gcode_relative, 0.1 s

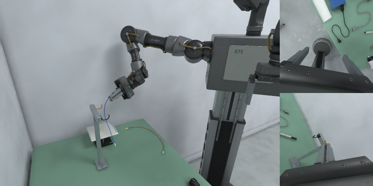R 364 -610 364, 93 -30 -22, 6 -44 89, 5. L 457 -17 464, 0 0 -100, 0 -100 0, 110. Base. Camera 1039 -259 696, -88 -28 -38, -30 95 0

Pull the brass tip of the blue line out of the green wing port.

T1 G91 G1 X5.8 Y-5.1 Z-1.2 A-1.7 B0.5 C0.0 S0.2
